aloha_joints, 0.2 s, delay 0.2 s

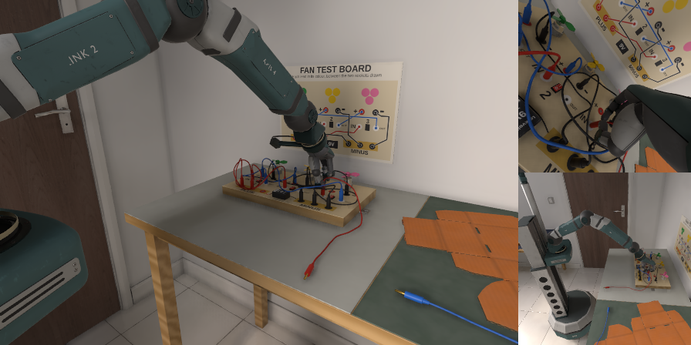R joints 28 56 73 13 -13, 698 -326 57, -4 -14 -99, 96 -29 0, 0, tips 17 37 106, 19 54 109, 6 44 68. Torso joints 597. Base. Camera -124 -415 364, 90 30 -31, 31 -95 -3
[0.482, 0.978, 1.271, 0.231, -0.234, 0.00, 0.017, 0.037, 0.106, 0.019, 0.054, 0.109, 0.006, 0.044, 0.068, 0.597, 0.000, 0.000, 0.000]

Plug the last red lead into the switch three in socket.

[0.482, 0.995, 1.260, 0.227, -0.234, 0.00, 0.021, 0.061, 0.090, 0.025, 0.032, 0.091, 0.007, 0.044, 0.064, 0.596, 0.000, 0.000, 0.000]
